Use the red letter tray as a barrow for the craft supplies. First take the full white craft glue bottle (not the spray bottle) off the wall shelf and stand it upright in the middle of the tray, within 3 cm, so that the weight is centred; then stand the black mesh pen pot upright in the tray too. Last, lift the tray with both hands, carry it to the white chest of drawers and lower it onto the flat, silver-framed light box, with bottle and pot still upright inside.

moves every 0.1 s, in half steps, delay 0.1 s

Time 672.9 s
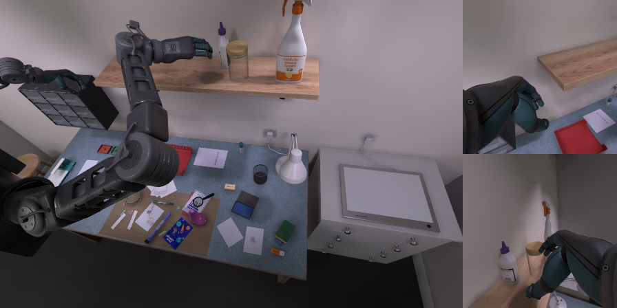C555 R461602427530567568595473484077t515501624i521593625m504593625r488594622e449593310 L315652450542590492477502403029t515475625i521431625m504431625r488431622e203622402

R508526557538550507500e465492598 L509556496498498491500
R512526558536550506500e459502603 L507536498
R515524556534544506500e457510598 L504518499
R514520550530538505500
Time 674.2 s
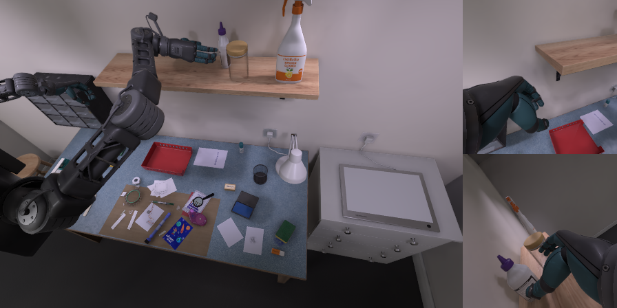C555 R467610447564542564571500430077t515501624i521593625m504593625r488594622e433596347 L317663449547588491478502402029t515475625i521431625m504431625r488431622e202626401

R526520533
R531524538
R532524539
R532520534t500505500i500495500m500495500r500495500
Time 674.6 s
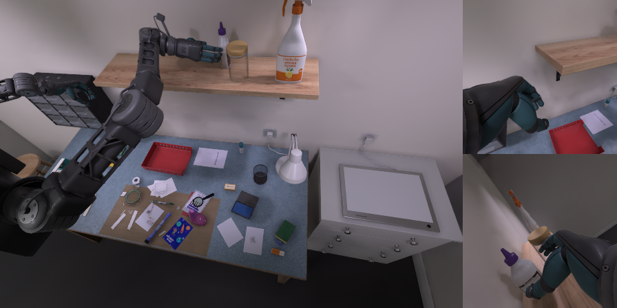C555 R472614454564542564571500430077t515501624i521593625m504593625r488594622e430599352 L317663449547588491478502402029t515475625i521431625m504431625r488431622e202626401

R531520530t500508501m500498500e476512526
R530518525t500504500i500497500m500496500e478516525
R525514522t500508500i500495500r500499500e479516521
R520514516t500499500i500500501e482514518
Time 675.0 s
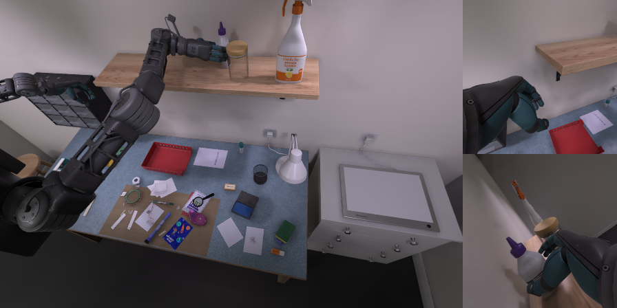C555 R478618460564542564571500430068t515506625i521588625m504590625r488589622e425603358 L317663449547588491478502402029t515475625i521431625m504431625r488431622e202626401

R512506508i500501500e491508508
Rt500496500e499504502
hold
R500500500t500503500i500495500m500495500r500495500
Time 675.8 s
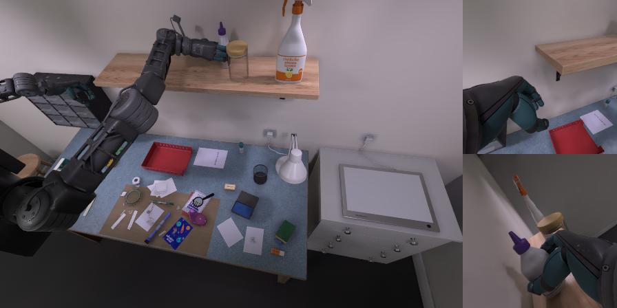C555 R481620463564542565571500430060t515508625i521583625m504583625r488584622e423605361 L317663449547588491478502402029t515475625i521431625m504431625r488431622e202626401

Rt500503500i500495500m500495500r500495500
Rt500503500i500495500m500495500r500501500
Rt500504500i500495500m500495500r500502500
Rt500499500i500495500m500500499
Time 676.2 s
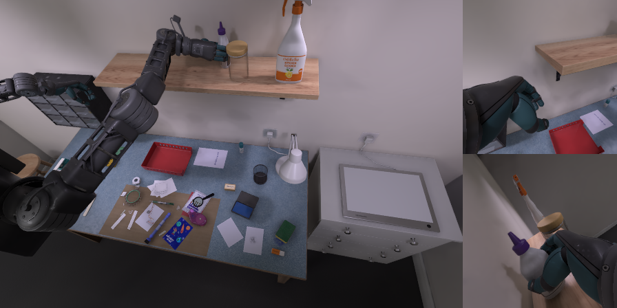C555 R481620463564542564571500430051t515511625i521577625m504578626r488580622e423605361 L317663449547588491478502402029t515475625i521431625m504431625r488431622e202626401

Ri500495500m500501500
Ri500495500
Rt500504500i500498500m500499500r500499500
Rt501515498i500494498m500496499r500498500
Rt501525496i500489497m500493498r500497500
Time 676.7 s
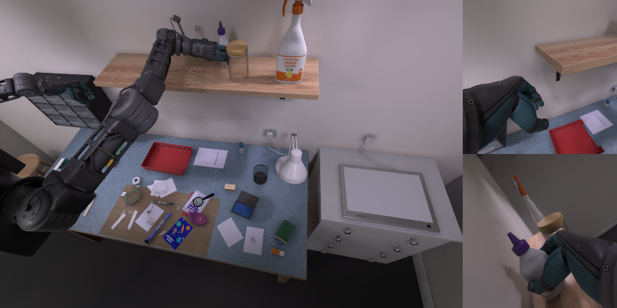C555 R481620463564542564571500430050t515510625i521572626m504578626r488582622e423605361 L317663449547588491478502402029t515475625i521431625m504431625r488431622e202626401

Rt502527495i500486496m500493498r500496499
Rt502526495i499483496m500490498r500496499
Rt502526495
Ri499483496r500497500
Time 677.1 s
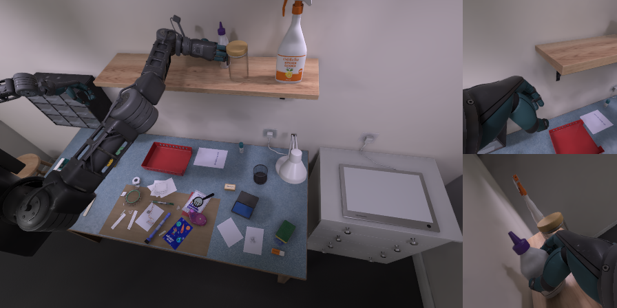C555 R481620463564542564571500430044t515514624i521571625m504575625r488578621e423605361 L317663449547588491478502402029t515475625i521431625m504431625r488431622e202626401

hold
hold
R493490496
R483480493
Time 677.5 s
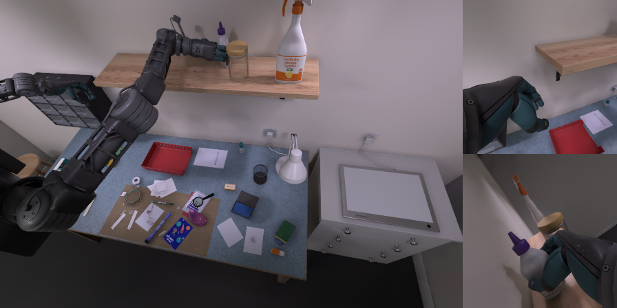C555 R481620463564542564571500430043t515513624i521570625m504574625r487577621e423605361 L317663449547588491478502402029t515475625i521431625m504431625r488431622e202626401

R476470489502494501500t502528493i500484496m500491498r500497500
R468466487502488501500
R458466479500474500500 L500500500
R443466473500458500500
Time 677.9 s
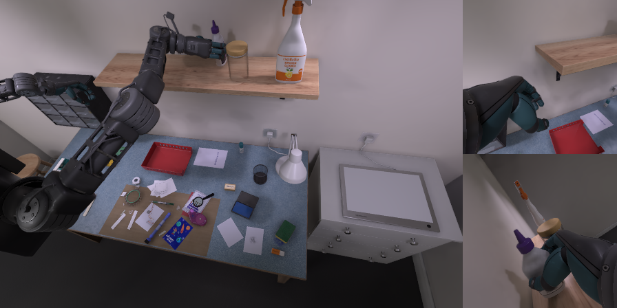C555 R476615461561542567574500433040t515515624i521568625m504573625r487576621e427601356 L317663449547588491478502403029t515475625i521431625m504431625r488431622e202626401

R428462462500450500500e566466396
R415458456499448502500
R406458452499450502500
R404460449500454500500t501527494r501497500
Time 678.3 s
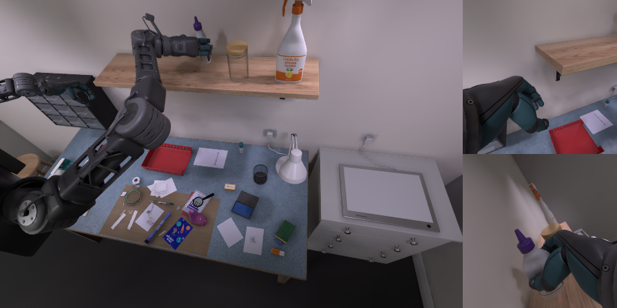C555 R460607453535542584592500462040t516516624i521568625m503573625r487576621e441595336 L317663449547588491478502403029t515475625i521431625m504431625r488431622e202626401

R402464450500458500500e525494430
R400470452500462500500e517494441
R397480453500464500500e515500450
R395488453499464502500e512504458
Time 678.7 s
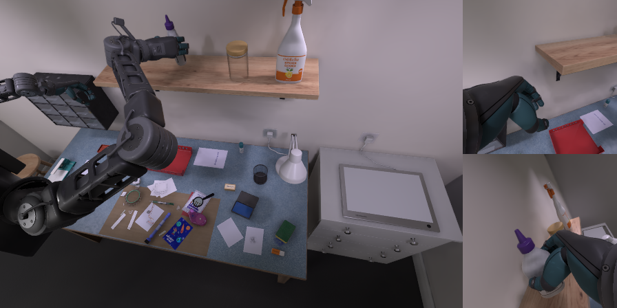C555 R441600444510542590599500489040t515515624i521568625m503573625r488576622e447594320 L317663449547588491478502403029t515475625i521431625m504431625r488431622e202626401

R394498456499464502500e510504465
R395510459500466500500e507506475
R396526463500470500500e506508485
R397538466500472500500e504508493
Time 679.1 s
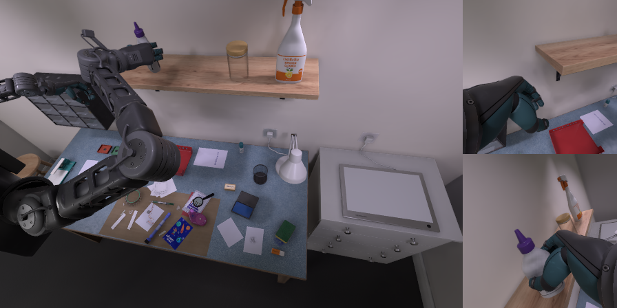C555 R414599432484542589598500518040t515515624i521568625m503573625r488576622e449595312 L317663449547588491478502403029t515475625i521431625m504431625r488431622e202626401

R402552473500472500500e503510503
R409566477498474501500e503512511
R417576484498476501500e502514521
R424586488500478500500e499518531
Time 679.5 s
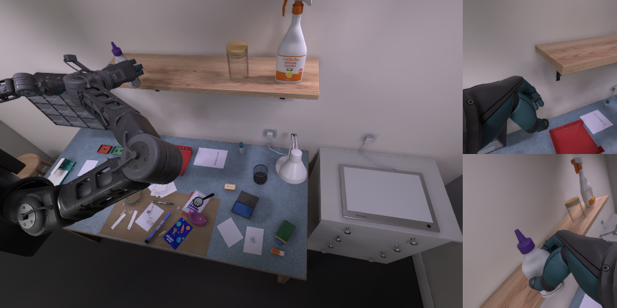C555 R395609426469542585594500535040t515515624i521568625m503573625r488576622e450597313 L317663449547588491478502402029t515475625i521431625m504431625r488431622e202626401

R431594494500480500500e503538540
R438598498500484500500e505572554
R445602503500486500500e505602556
R451604504500486500500e502610544
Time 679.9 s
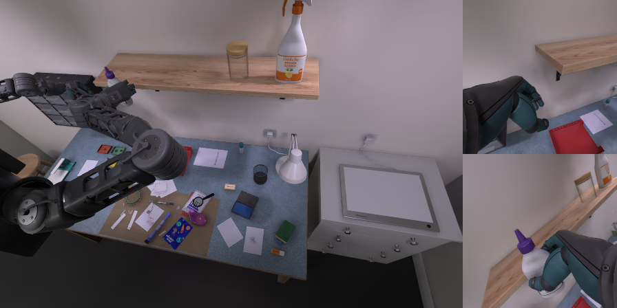C555 R378628423456542579587500549040t515515624i521568625m503573625r488576622e450606322 L317663449547588491478502402029t515475625i521431625m504431625r488431622e202626401

R459594505500488500500e497602532
R465578504500490500500t500527494m501492498r500496499e491588522
R474558503500492500500e493570510
R485538502e493554504
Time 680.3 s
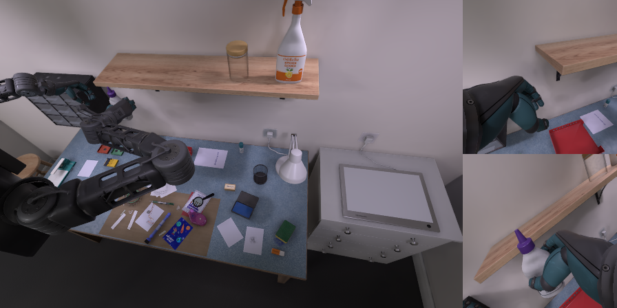C555 R367651424448542574582500558040t515515624i521568625m504573625r488576622e450628330 L317663449547588491478502402029t515475625i521431625m504431625r488431622e202626401

R493518502500498500500e496532501
Re498508501
hold
hold
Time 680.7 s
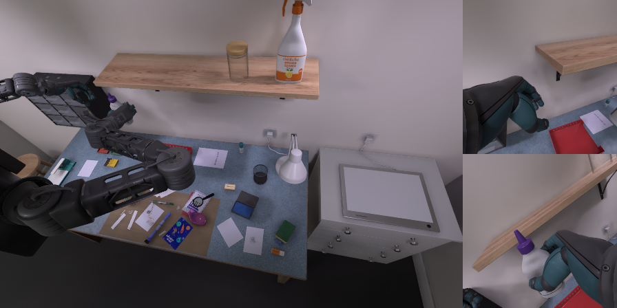C555 R364656424446542573580500559040t515515624i521568625m504573625r488575621e449635331 L317663449547588491478502403029t515475625i521431625m504431625r488431622e202626401

hold
R500502500 L500502500
R500508500e500508500 L500508500e498504499
R500516500e500516500 L500516500e498514499
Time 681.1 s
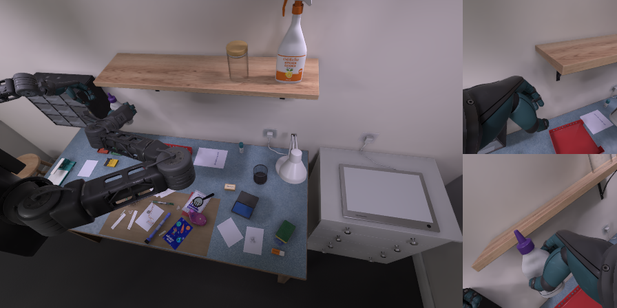C555 R364657424446542573580500559040t515515624i521568625m504573625r488575621e449635331 L317663449547588491478502403029t515475625i521431625m504431625r488431622e202626401

R500522500e500524500 L500522500e498522499
R502526501e501528498 L500528500e500528500
R502532501e501534498 L500534500e500534500
R501540498e501538498 L500540500e500538500
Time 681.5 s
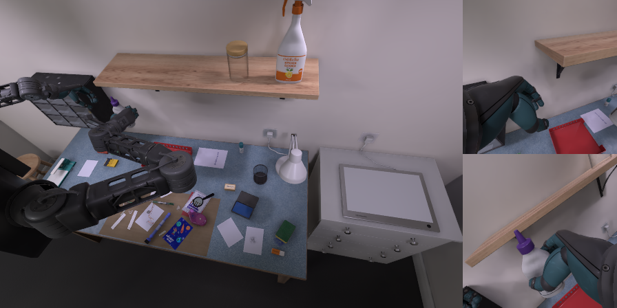C555 R364662425446542573580500559040t515515624i521568625m504573625r488575621e449640331 L317669449547588491478502402029t515475625i521431625m504431625r488431622e202630401

R501546498e500542500 L500546500e500538500
R500548500e500544500 L500548500e500542500
R500544500e500544500 L500546500e500546500
R500540500e500542500 L500542500e500544500
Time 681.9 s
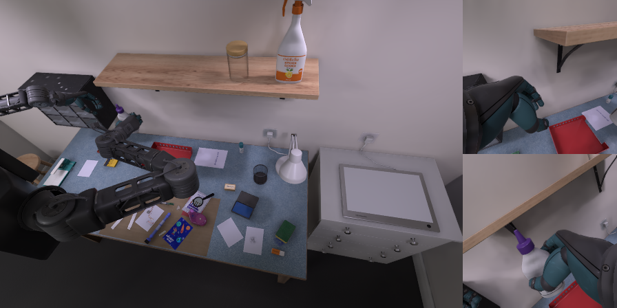C555 R364673424446542573580500559040t515515624i521568625m504573625r488575621e449649331 L317679449547588491478502403029t515475625i521431625m504431625r488431622e202639401

R500542500e500544500 L499542502e500542500
R500542500e500544500 L499542502e500544500
R500542500e500544500 L500544500e500544500
R500542500e500542500 L500544500e500544500
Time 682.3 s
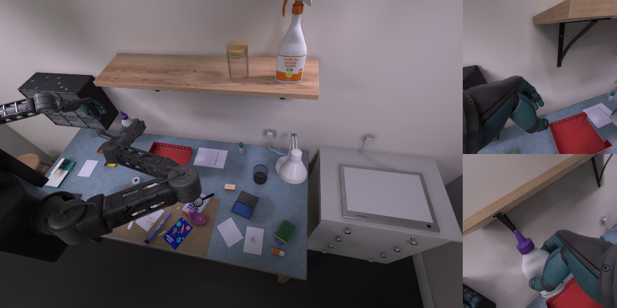C555 R364681424446542573580500559040t515515624i521568625m504573625r488575621e449659331 L317687449547588491478502403029t515475625i521431625m504431625r488431622e202648401

R500540500e500540500 L500540500e500542500
R500536500e500538500 L500538500e500540500
R500538500e500540500 L502542501e500540500
R500540500e500540500 L502542501e500540500
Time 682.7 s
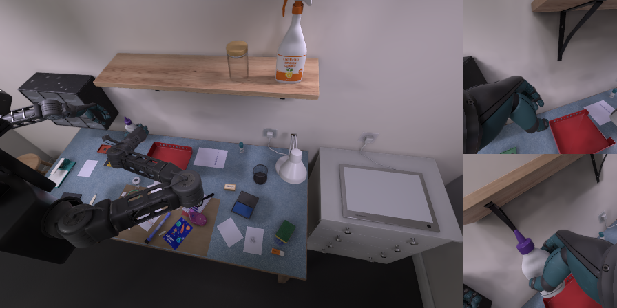C555 R364691424446542573580500559040t515515624i521568625m504573625r488575621e449668331 L317697449547588491478502402029t515475625i521431625m504431625r488431622e202658400

R500540500e500538500 L500538500e500538500
R502538501e500538500 L500538500e498538499
R500538500t502528494e500540500 L500538500e498540499
R500536500e500540500 L500538500e500540500
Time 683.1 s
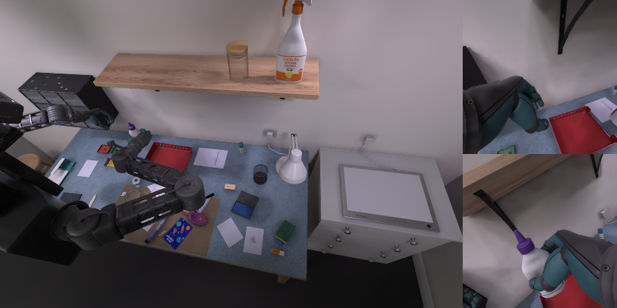C555 R364700424446542573580500559040t515515624i521568625m504573625r488575621e449677331 L317706449547588491478502402029t515475625i521431625m504431625r488431622e202666401

R500536500e500538500 L500538500e500538500
R500538500e500538500 L500540500e500540500
R500538500e500538500 L500538500e500540500
R500538500e500538500 L500538500e500538500
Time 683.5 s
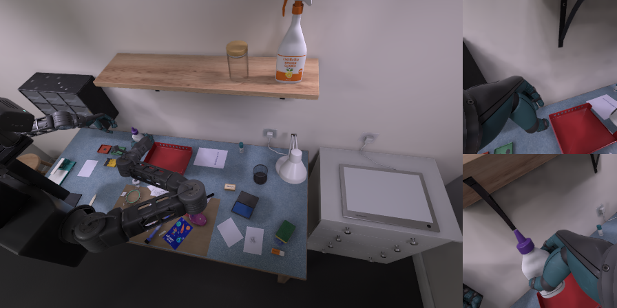C555 R364708424446542573580500559040t515515624i521568625m504572625r488575621e449686331 L317715449547588491478502403029t515475625i521431625m504431625r488431622e202675401

R502538501e500538500 L500540500e500538500
R500540500e500542500 L500542500e500542500
R500540500e500542500 L500540500e500542500
R500540500e500540500 L500542500e500542500
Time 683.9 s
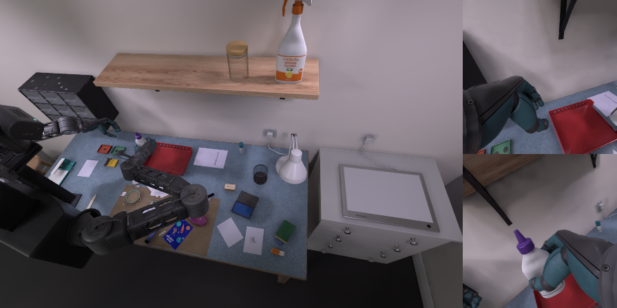C555 R364716424446542573580500559040t515515624i521568625m504572625r488575621e449694331 L317723449547588491478502403029t515475625i521431625m504431625r488431622e202684401

R502538501e500538500 L499540502e500540500
R500540500e500542500 L500540500e500542500
R500542500e500542500 L500540500e500542500
R500540500e500542500 L500542500e500542500
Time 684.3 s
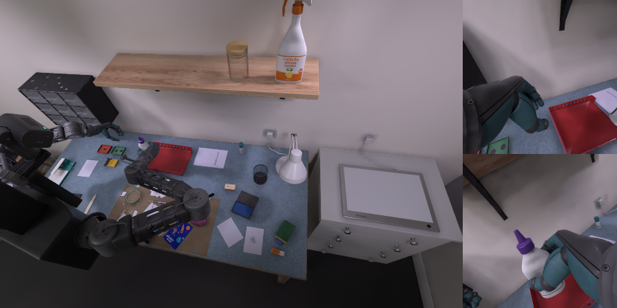C555 R364726424446542573580500559040t515515624i521568625m504572625r488575621e449704331 L317733449547588491478502403029t515475625i521431625m504431625r488431622e202693401

R500542500e500542500 L500544500e500544500
R500540500e500540500 L502542501e500542500
R500540500e500540500 L500540500e500540500
R502538501e501540498 L500540500e500540500
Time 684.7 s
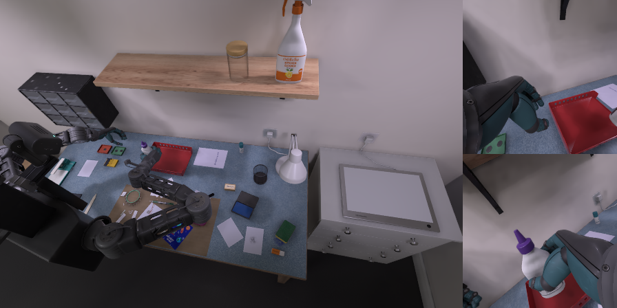C555 R364736424446542573580500559040t515515624i521568625m504572625r488575621e449713331 L317742449547588491478502403029t515475625i521431625m504431625r488431622e202702401

R500536500e500538500 L500538500e498538499
R500536500e500536500 L500538500e500538500
R500534500e500534500 L499534502e500536500
R500534500e500534500 L499534502e500534500
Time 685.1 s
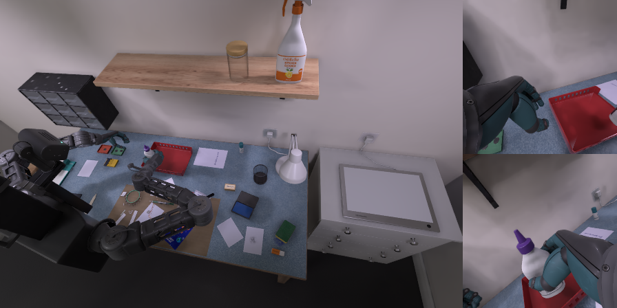C555 R364744424446542573580500559040t515515624i521568625m504572625r488575621e449721331 L317750449547588491478502403029t515475625i521431625m504431625r488431622e202711401

R500534500e500534500 L500534500e500534500
R500532500e500532500 L500532500e500534500
R502526501e502530501 L500528500e500530500
R502520501e502526501 L502522501e500528500
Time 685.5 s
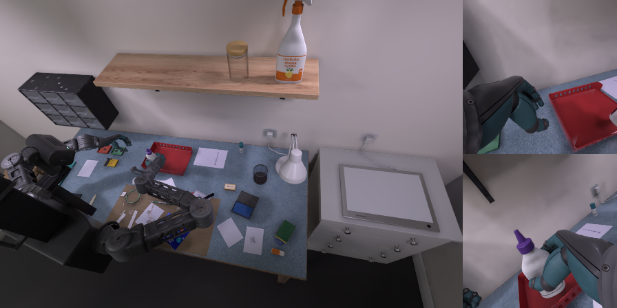C555 R364751424446542573580500559040t515515624i521568625m504572625r488575621e449729331 L317757449547588491478502403029t515475625i521431625m504431625r488431622e202718400

R500512500e499516502 L502514501e499520502
R500504500e500508500 L500506500e500508500
hold
hold
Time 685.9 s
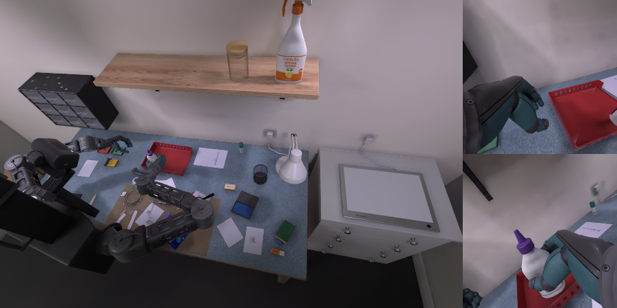C555 R364753424446542573580500559040t515515624i521568625m504572625r488575621e449732331 L317760449547588491478502402029t515475625i521431625m504431625r488431622e202722401

hold
R504508509498502499500
R504514522498504499500e493520510
R507522542499506498500e484542518
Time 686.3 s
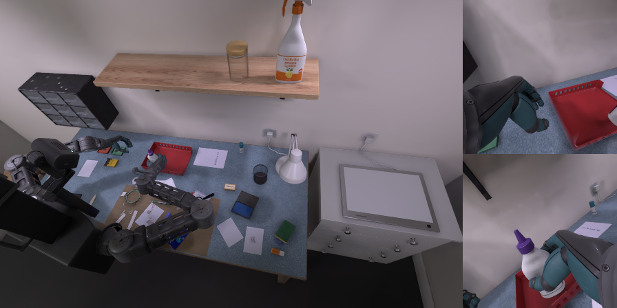C555 R365754426447543573581500559040t515515624i521568625m504572625r488575621e449733331 L317760449547588491478502402029t515475625i521431625m504431625r488431622e202722401

R508530557497508497500e476552526
R511536564497512497500e470540537
R511538564495516496500e468524545
R509534555495516496500e466518544
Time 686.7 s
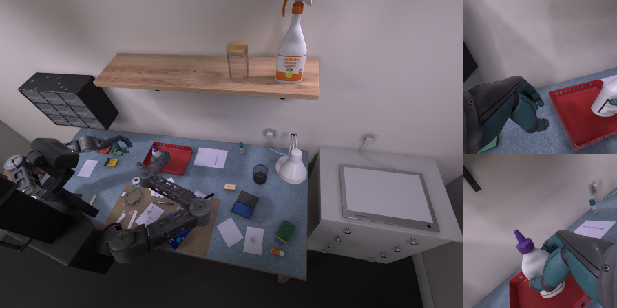C555 R367762438454546576585500552040t515515624i521568625m504572625r488575621e444742337 L317760449547588491478502402029t515475625i521431625m504431625r488431622e202722401

R507528542495516496500e470512539
R505522526495516496500e474508532
R501516517495514496500
R499516510495512496500
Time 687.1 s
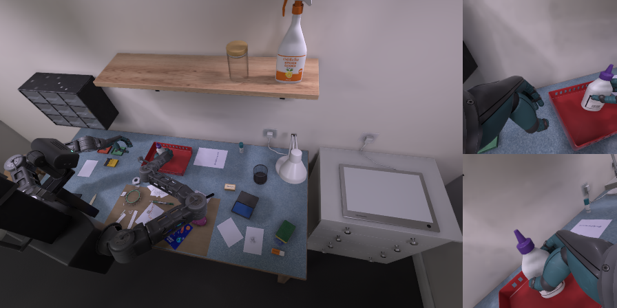C555 R368767446463550579590500543040t515515624i521568625m504572625r488575621e437745345 L317760449547588491478502402029t515475625i521431625m504431625r488431622e202722401

R499518504497512497500e482522513
R500518500e487528502
R500520500e493524496
R502518501e495518494
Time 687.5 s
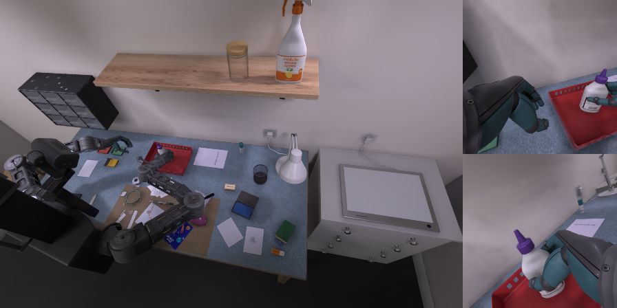C555 R368772447470552580593499536040t515515624i521568625m504572625r488575621e433749348 L317760449547588491478502403029t515475625i521431625m504431625r488431622e202722401

R501514502t501521496i499489497m501495499r500497499
R500508500t500507499i500496499m500498500r500499500
R500504500498500499500t499499500i500501500m500501500r500501500
Rt499497500i500503500m500503500r500504500
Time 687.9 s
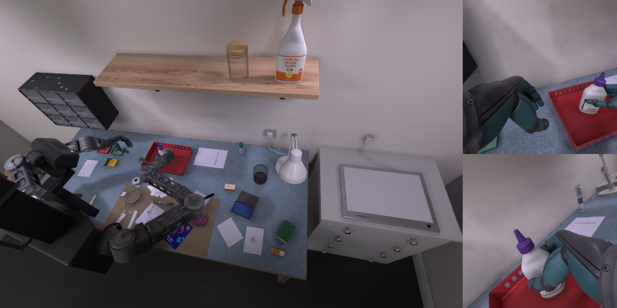C555 R368774448470552580593499536042t516514624i521568625m504573625r488575621e433751347 L317760449547588491478502403029t515475625i521431625m504431625r488431622e202722401

Rt499496500i500505500m500505500r500506500 L500500500
Rt499486499i500522500m500517500r500516500
Rt500489500r500513500
Rt500494500i500514500r500508500
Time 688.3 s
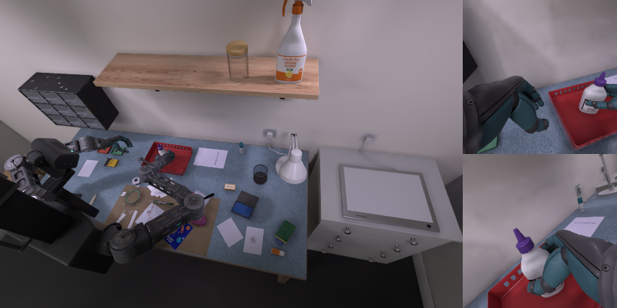C555 R368774448470553580593499536064t515504624i521583626m504584625r488587622e432751347 L317760449547588491478502402029t515475625i521431625m504431625r488431622e202722401

Rt500501500
hold
Rt500501500
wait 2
R504498487
R510492472
